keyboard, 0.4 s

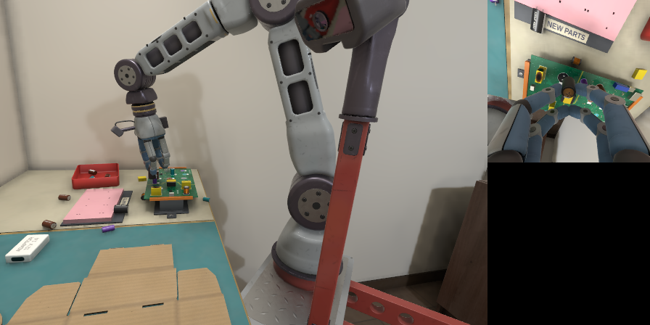R -230 227 717, 17 98 11, -58 1 81, 15, tips 19 -15 147, 18 16 146, -18 5 142, -18 -5 142. Base. Camera 1129, 2 26 96, 100 -8 0

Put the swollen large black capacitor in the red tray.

> a88 f3 w37 x15
